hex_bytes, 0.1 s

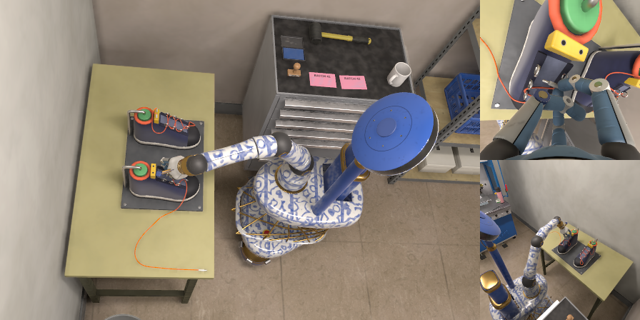R 12 1780 808, -39 87 29, 14 -26 96, 14, tips 0 28 101, 8 1 135, -8 1 135. Base. Camera 1962, 15 89 44, 99 -17 0

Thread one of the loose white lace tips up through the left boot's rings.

8067DC82F7F280880BFFF800800800800800800800800800800800800
